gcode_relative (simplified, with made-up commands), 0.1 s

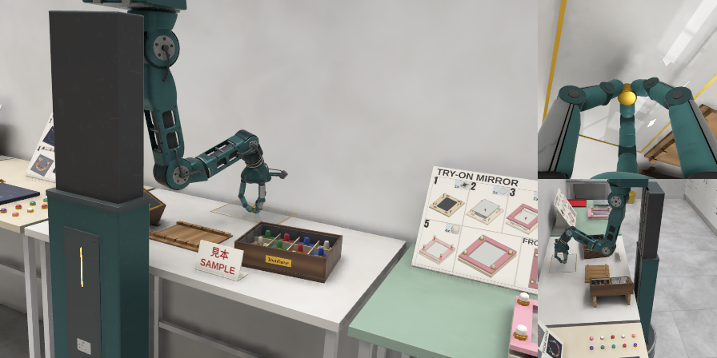R 445 -124 56, 0 -1 -100, -100 5 0, 10, tips 0 -14 152, 11 7 152, -11 7 152. Base. Camera -971 -890 538, 87 44 -23, 46 -88 6

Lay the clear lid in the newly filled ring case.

G91 G1 X-11.6 Y-12.9 Z13.2 A0.0 B-0.1 C0.7 S8.2
